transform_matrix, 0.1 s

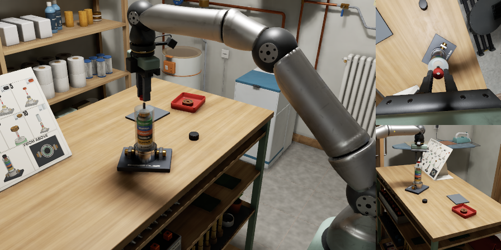R 675 24 228, 1 0 -100, -93 37 -1, 24. Camera 14 778 651, 49 -74 -46, -82 -57 3
matrix: -0.374 -0.927 0.007 0.675 -0.927 0.374 0.001 0.024 -0.004 -0.006 -1.000 0.228; gripper: 0.024

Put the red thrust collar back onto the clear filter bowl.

matrix: -0.376 -0.926 0.007 0.675 -0.926 0.376 0.003 0.023 -0.006 -0.006 -1.000 0.227; gripper: 0.000
